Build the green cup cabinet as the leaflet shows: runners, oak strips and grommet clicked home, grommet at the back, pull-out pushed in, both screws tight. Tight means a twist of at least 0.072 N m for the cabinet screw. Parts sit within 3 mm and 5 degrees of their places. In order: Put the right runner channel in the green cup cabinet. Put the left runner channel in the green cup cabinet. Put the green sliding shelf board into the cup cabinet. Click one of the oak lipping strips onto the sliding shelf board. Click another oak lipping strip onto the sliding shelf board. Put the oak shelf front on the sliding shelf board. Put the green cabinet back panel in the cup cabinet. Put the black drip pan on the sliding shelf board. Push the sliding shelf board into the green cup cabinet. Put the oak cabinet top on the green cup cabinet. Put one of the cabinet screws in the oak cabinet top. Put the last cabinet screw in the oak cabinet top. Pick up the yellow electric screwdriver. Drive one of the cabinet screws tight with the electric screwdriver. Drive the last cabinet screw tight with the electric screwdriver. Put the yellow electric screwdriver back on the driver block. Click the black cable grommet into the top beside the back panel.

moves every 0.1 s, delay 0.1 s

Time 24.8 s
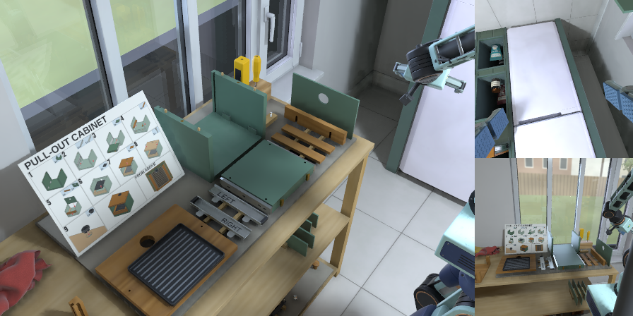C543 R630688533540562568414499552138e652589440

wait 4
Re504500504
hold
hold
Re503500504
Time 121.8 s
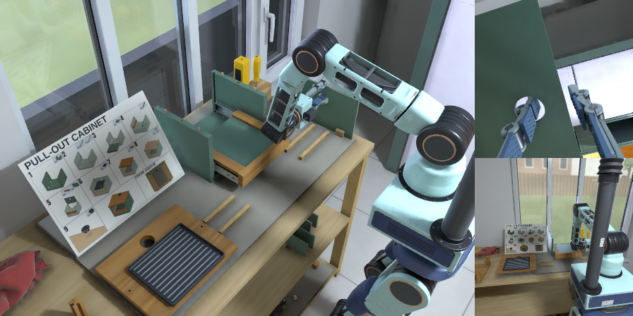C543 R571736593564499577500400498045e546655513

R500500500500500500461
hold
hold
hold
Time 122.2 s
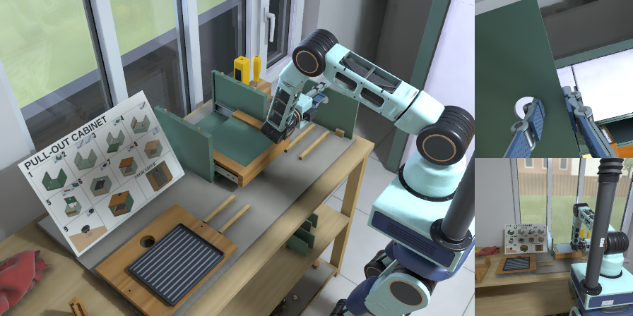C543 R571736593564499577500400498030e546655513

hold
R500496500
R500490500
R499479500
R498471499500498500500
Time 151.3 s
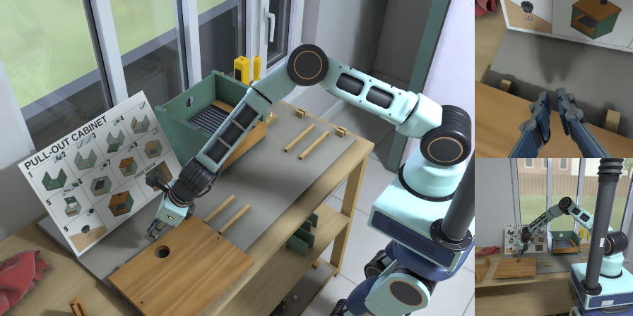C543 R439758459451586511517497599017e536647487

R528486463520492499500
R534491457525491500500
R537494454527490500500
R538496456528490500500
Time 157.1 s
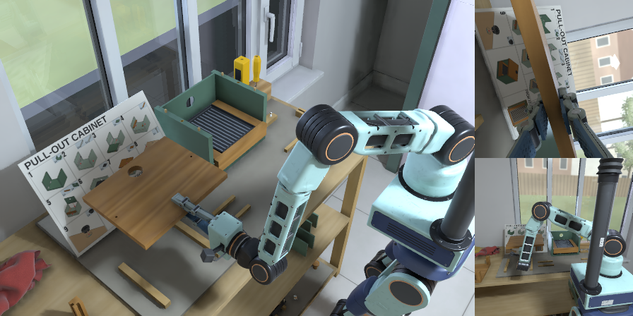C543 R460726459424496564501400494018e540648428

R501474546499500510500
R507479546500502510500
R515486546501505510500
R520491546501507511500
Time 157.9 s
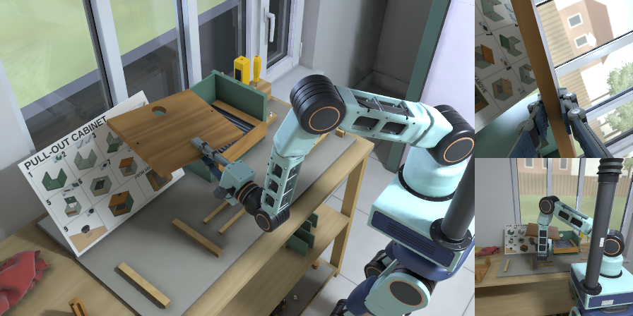C543 R471716499433481572525403498018e537643444

R525495545501506508500
R526496543501505506500
R528498540502501500500
R530500536502497494500
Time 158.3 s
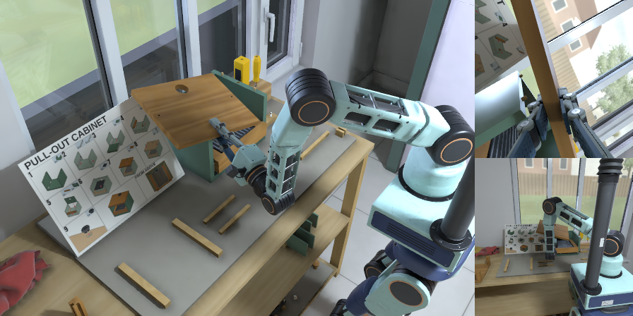C543 R482715519440477577532405497018e534645453

R531500532501495490500
R532501532502495489500
R529501531503495489500
R526503530502495489500
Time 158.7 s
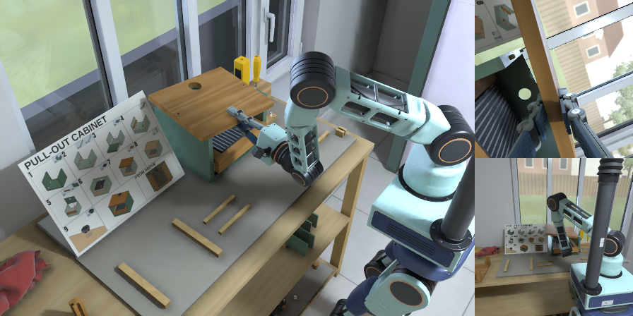C543 R495717533428490569514401500018e536640460

R515502528501497493500
R502502525502499497500
R489502521
R484503518
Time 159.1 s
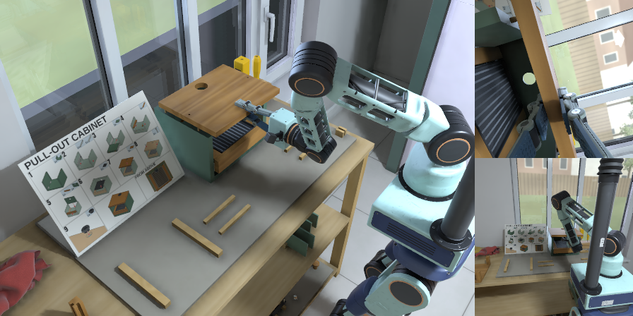C543 R500719544424500565500400501018e537638468

R485501513
R491500508e497506508
R496498504
hold
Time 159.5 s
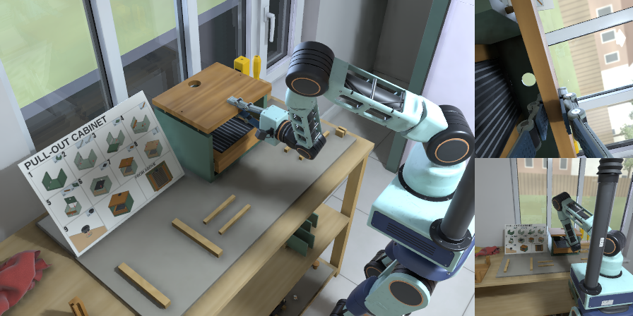C543 R494720550424500565501400501018e536640471

hold
hold
R501497499503499503500
hold
R500499501503499503500
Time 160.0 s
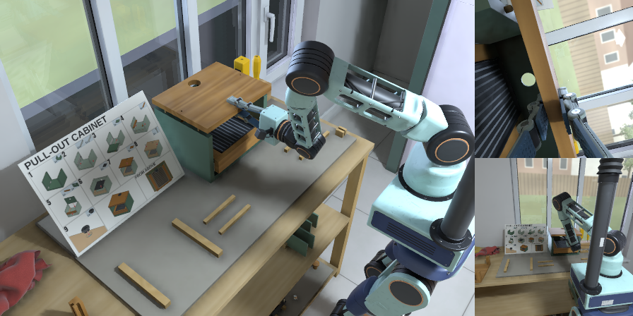C543 R494720550424499565501400500018e536640472

R498500501504499504500
R498502501505498504500
hold
R501501501
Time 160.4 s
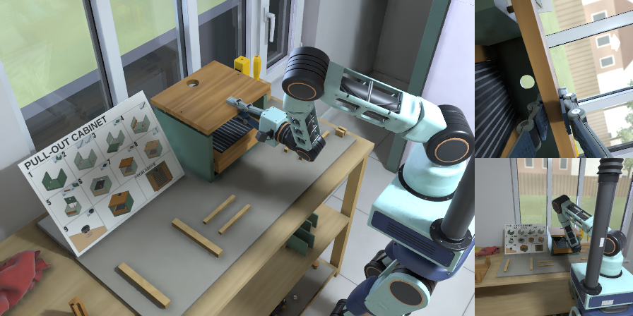C543 R493721550422496563504400497018e534644473

R501503500
R500506499
R500505500
R501503500
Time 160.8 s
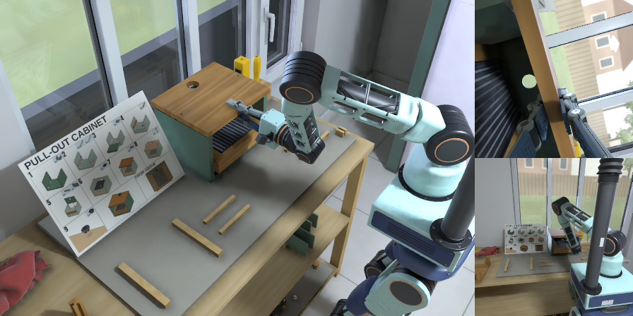C543 R493724550422495563504400497018e533647473

hold
hold
R500500499500500500512
hold
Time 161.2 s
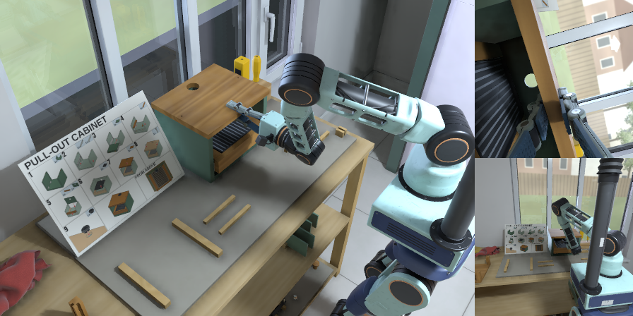C543 R493725550422496563503400497018e533648474

hold
hold
hold
R501500500
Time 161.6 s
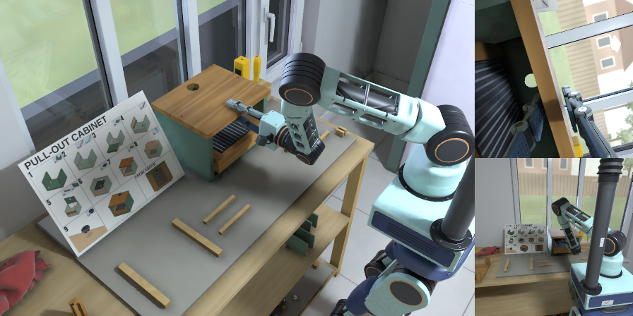C543 R493725550422496563503400497030e533648473

hold
R500500500
hold
R500500499
R504500497
R509500493
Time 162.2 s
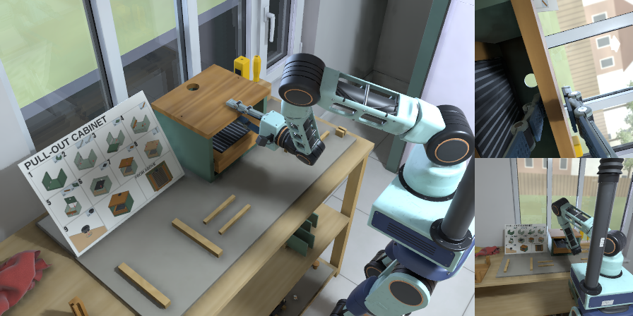C543 R494725550422496563503400497030e533648473

R516501487
R522502484500501501492
R528506492498505504500
R531512504495509507500
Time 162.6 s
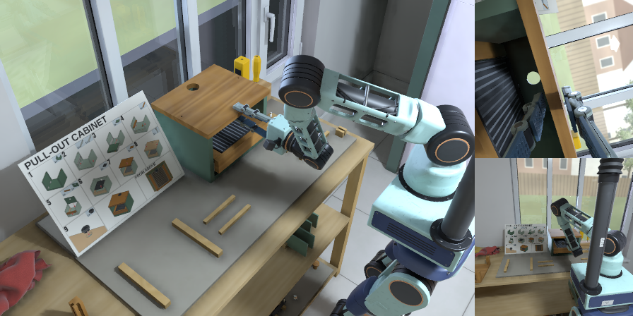C543 R500725545423495563504400497028e532649472

R536522520491515510500
R539528533489520514500
R535527536486521515500
R531524533483519513500
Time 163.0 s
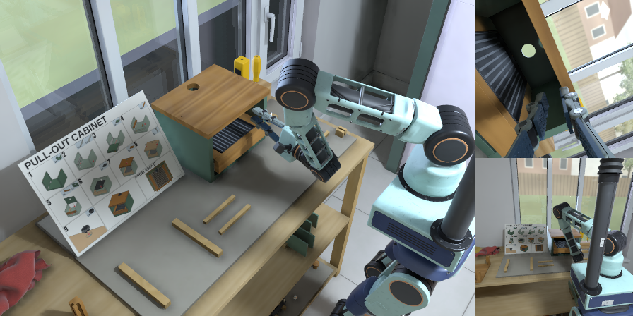C543 R515733552438493578519402507022e531656481

R524516527478514510500
R517511522474508507500e526455528
R513507517471505506500
R511506515469503505500
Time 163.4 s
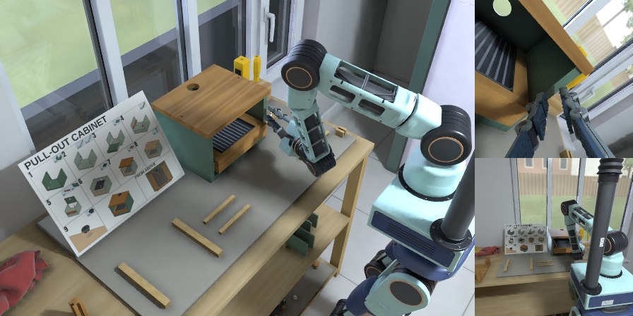C543 R525741565456512589537412530022e538648494

R510505513468502505500
R510504514468502505500
R509504514468502505500
R508505514469502505500
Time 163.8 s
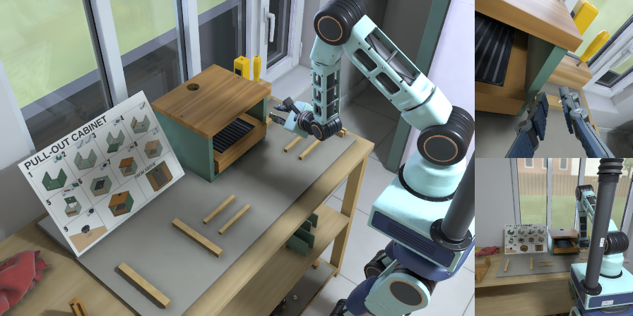C543 R530744572458547577546437563022e557624503

R503508515470502505500
R496512519471503505500
R489517523473503505500
R484519524476503505500
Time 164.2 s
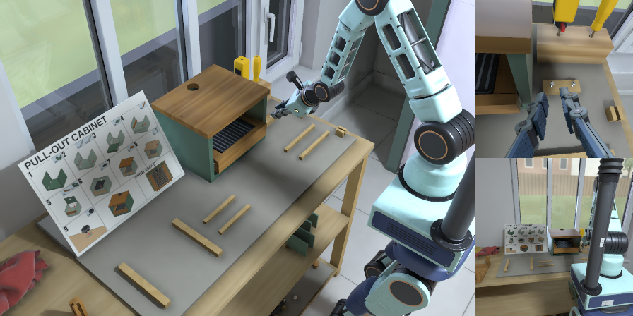C543 R531747579456573552552474581022e580615515

R485515520482503504500
R488510514488502503500
R493505505
R497502501
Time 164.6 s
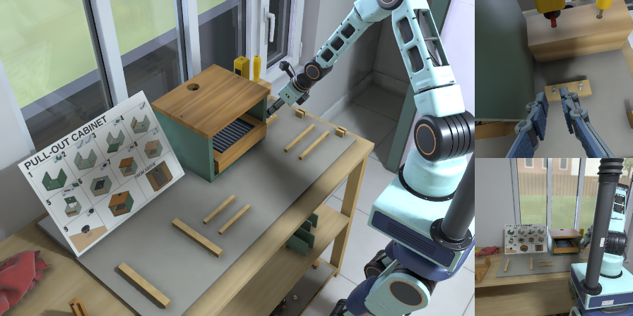C543 R526754587454583533557498582022e596624532

hold
R499501499500500501500
hold
hold
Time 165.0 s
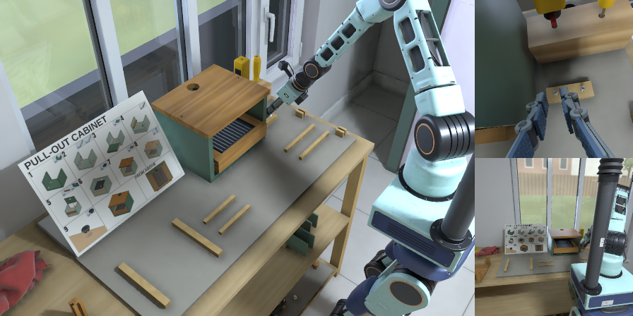C543 R525754588453582532557500582022e597625533

R497504502
R495510504
R492516506500501499500
R490519506
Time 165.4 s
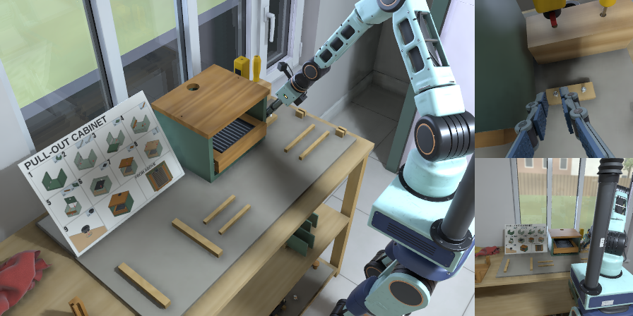C543 R524756589453582532557500582022e596627534

R490516506
R494512505
R497507502
R498503501
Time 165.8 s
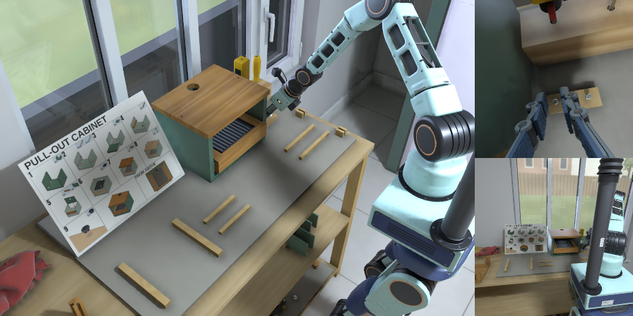C543 R520763591454583532557500582022e591633537

R499501501
R500500500500501500500
hold
R500500500
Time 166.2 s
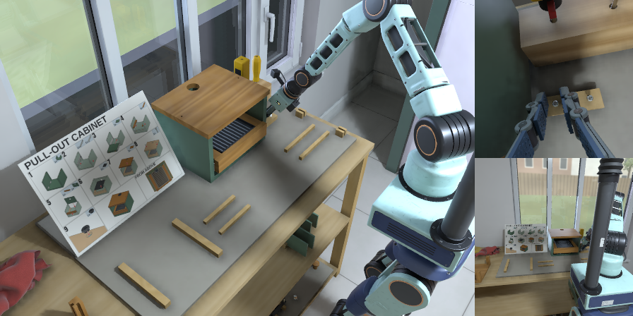C543 R520764591454583533558500582022e590634537

hold
hold
R500500500500500500478
hold
hold
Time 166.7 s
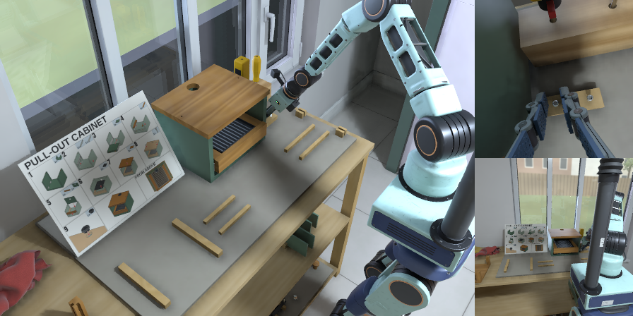C543 R520764591454583533558500581021e590634537

hold
hold
hold
hold
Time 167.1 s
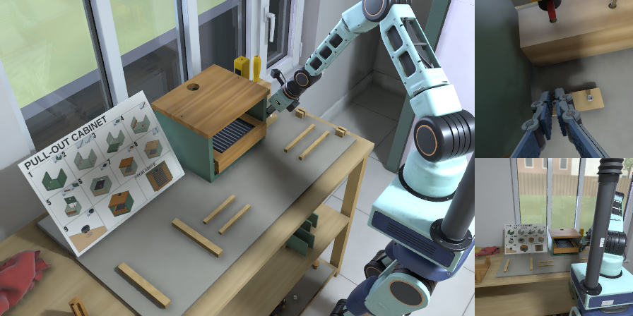C543 R520764591454583533558500581008e590634537

hold
R500496500
R502491499
R506480496
R511469493
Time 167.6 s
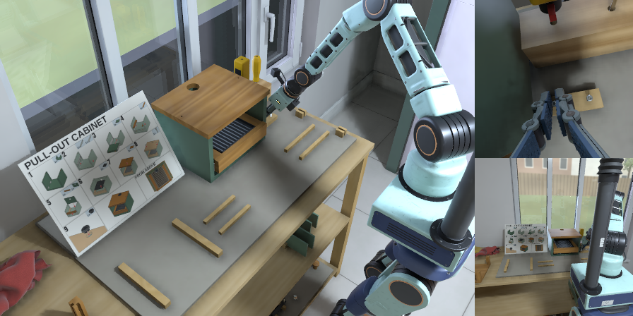C543 R520762591454583533558500581008e590632536

R517457489
R522450485
R523446482
R520444481500500501500
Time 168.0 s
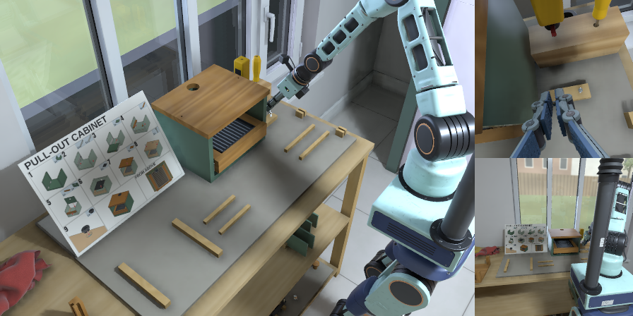C543 R527745587454583533558499581008e600618528

R510445478501502503500
R499447475502504505500
R485452473503506507500
R475458473504507508500
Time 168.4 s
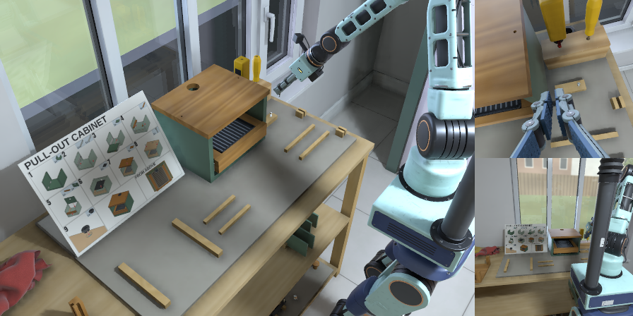C543 R532721577452580537561500579008e612603511

R468472475502505505500
R465485480500503501500
R463492483499501499500
R462496483499500498500
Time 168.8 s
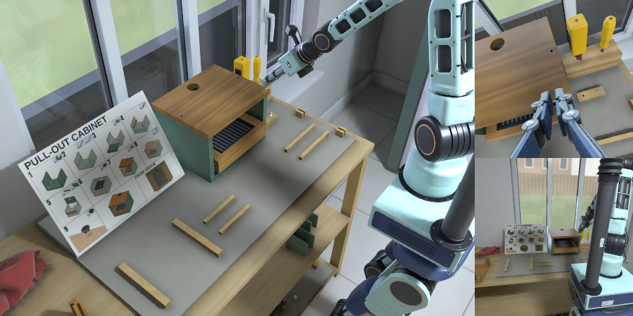C543 R520708567450575543567503574008e603596494

R460498483499500497500
R455500482498499496500e467507492
R447500479497498495500e466511496
R442500477497499495500e463514497
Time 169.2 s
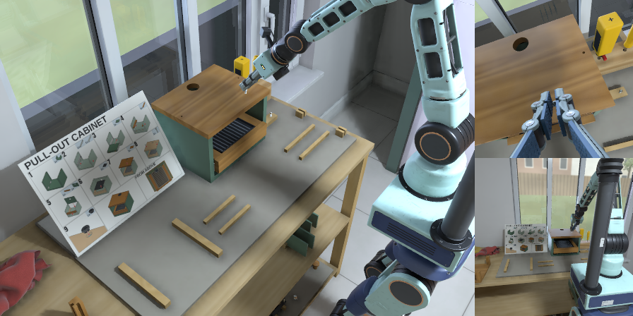C543 R502707559453578541567502574008e589597489

R440500475498499495500
R442501476498498496500
R445502478498498497500
R451504481498499498500
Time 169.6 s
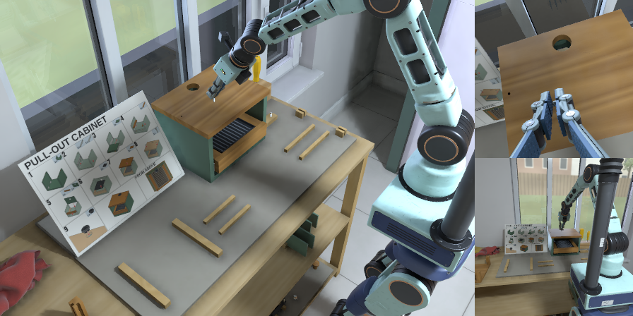C543 R477707549459583536565499576008e572604488

R459506485
R467507489
R478506493
R487504496
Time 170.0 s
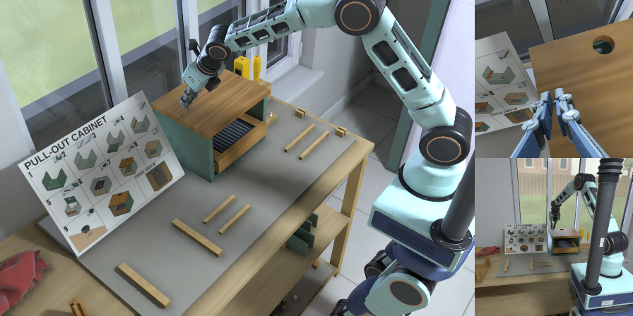C543 R458710542461585534565499576008e560614487

hold
R499500500
hold
hold
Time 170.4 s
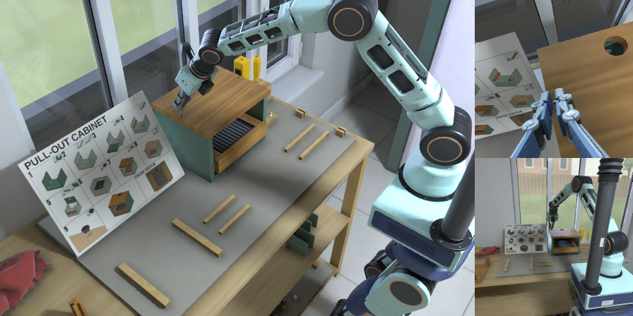C543 R455711541460585534565500576008e557616487

R502499498
R503499496499500500500
R504499495
R503501496
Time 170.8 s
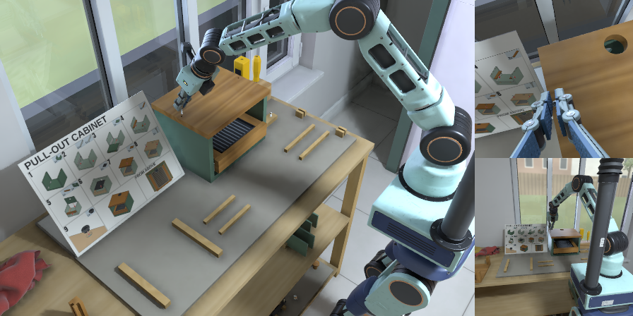C543 R456710540460585534565500576008e558615487

hold
R499501500
R499502501
R498503501
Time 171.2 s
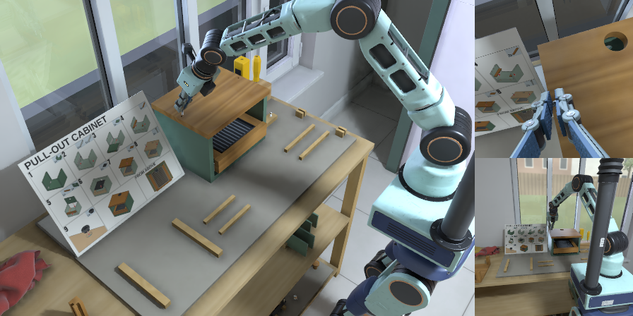C543 R456711539460585534565500576008e558614486

R498502501
R498502501
R499503501
R500503501
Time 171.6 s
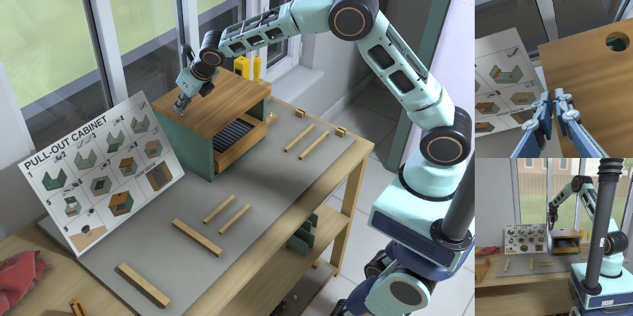C543 R455712539460585534565500576008e558615487

R501503500
R501503500
hold
hold
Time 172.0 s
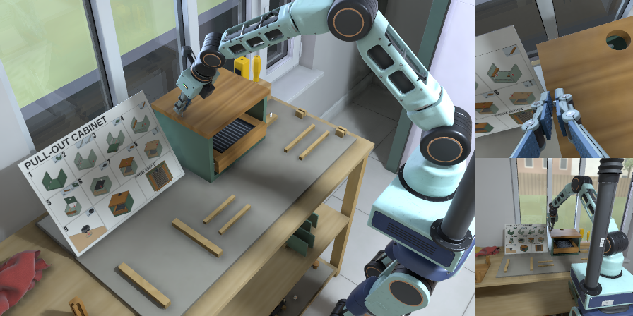C543 R455713540460585534565500576008e557616487

R500503500
R500506500
R500509500
R500511500
R500512500
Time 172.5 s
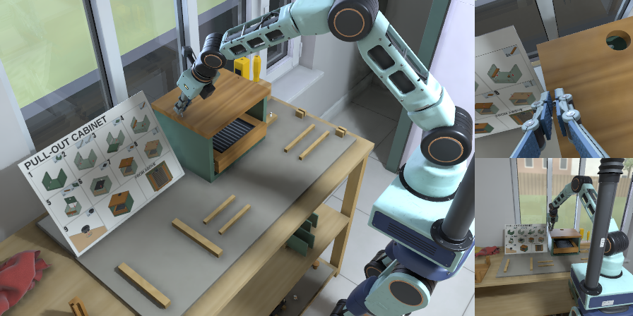C543 R455713540459585534565501576008e557616487

hold
hold
R500512499499500498514
hold
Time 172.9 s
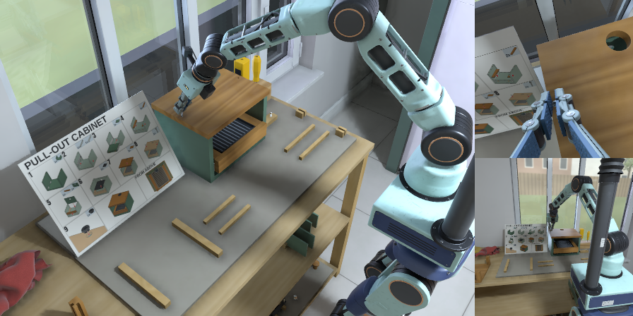C543 R455713540459584534565501576008e557616486

hold
hold
hold
hold
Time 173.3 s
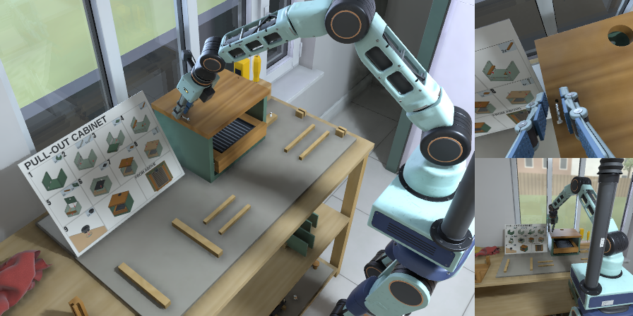C543 R455716539460585534565500576022e556617487

hold
hold
R501496500500500501497
R501491499498503502500
R502486498494510507500
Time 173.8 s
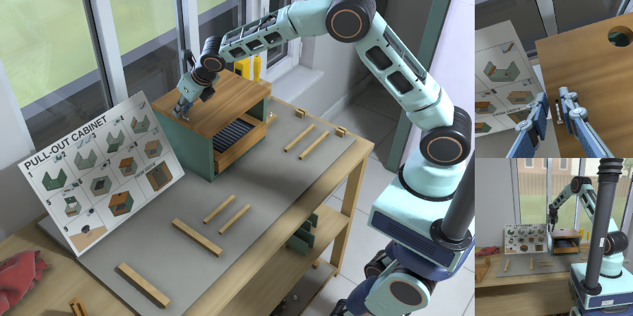C543 R456715539459585534565501576019e556616487

R503485497490519512500
R504486497486528518500
R504488496482534523500
R505492496479536525500
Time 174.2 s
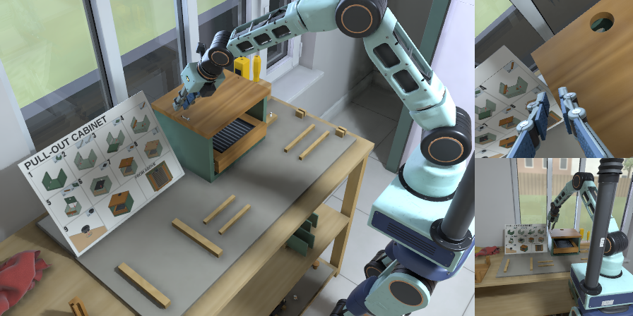C543 R457709538452581533582529549019e560612484

R505494497477536527500
R504496497476535528500
R505498497476534528500
R505500498475533528500
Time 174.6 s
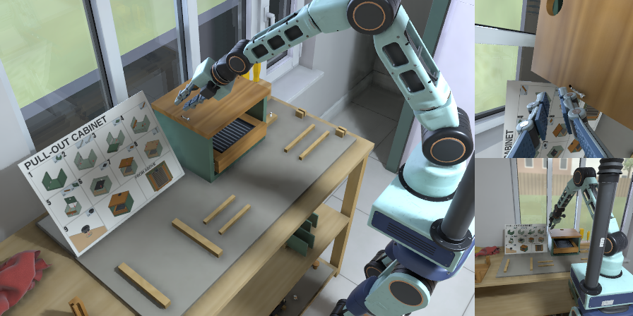C543 R459706537438570535571569488019e565607478

R504500497475532528500
R504501499474532528500
R503502498473531528500e501502510
R502504499473531527500
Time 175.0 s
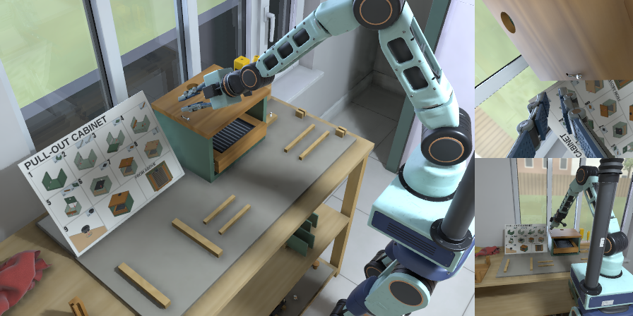C543 R461706536429557543520573435019e568605480

R501505497474529527500
R503508497476527527500
R503510497478524526500
R502512495479522525500
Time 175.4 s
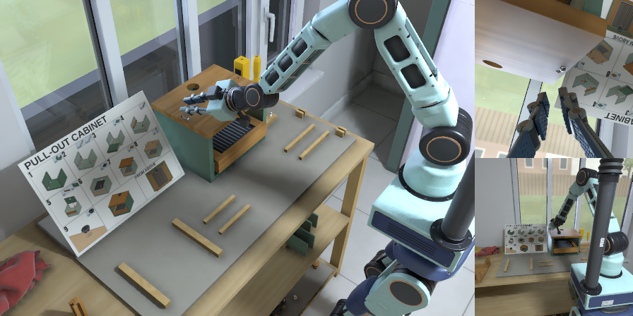C543 R462709535428545553463540416019e566608484

R501511495482520523500
R501508496486515518500
R501505498491509511500
R501503499495505506500
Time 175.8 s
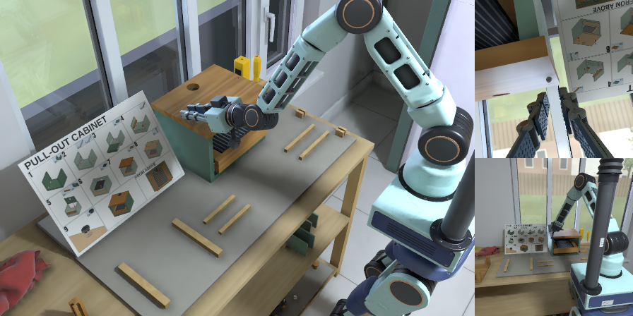C543 R463713533430538561436504423019e561613489

hold
hold
hold
R499504502
R499508503
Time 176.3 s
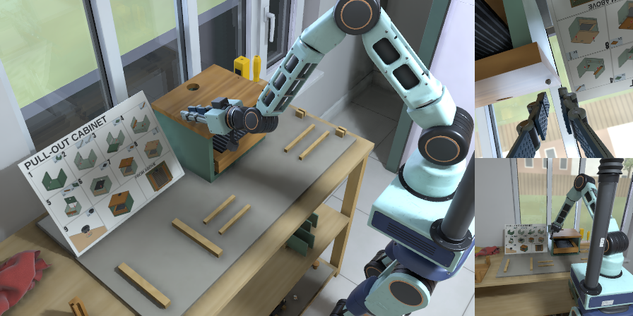C543 R463714533430537562433499425019e560614490

R499510503
R499508502501500500500
R500507501
R500505500
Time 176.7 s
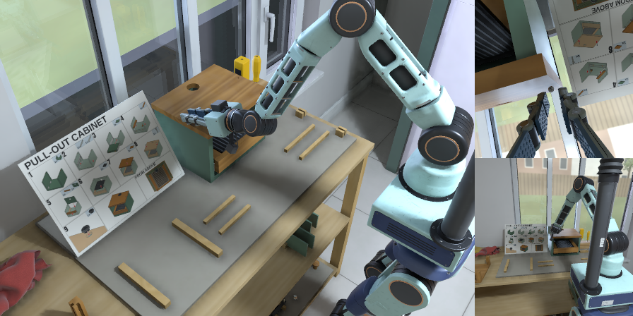C543 R462717534431537562434500425019e558617491

R500502500
hold
hold
R500502500499500500481
hold
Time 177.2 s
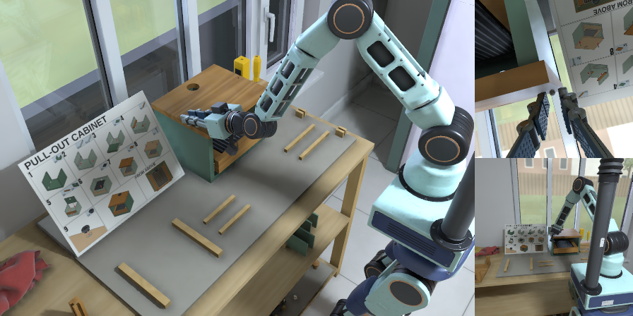C543 R462718534430536562434500425019e557618491

hold
hold
hold
hold
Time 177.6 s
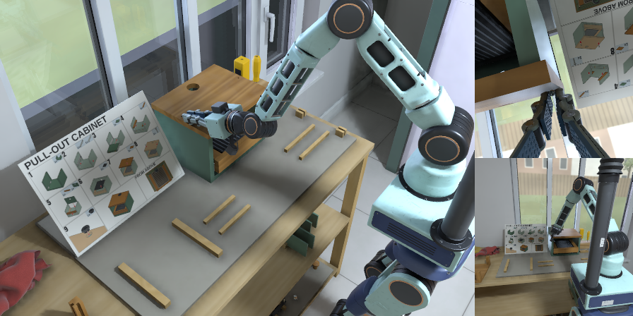C543 R463718534430536562433500425008e557618492

hold
hold
R499499499
R499496499500499499500
R499491500503498497500
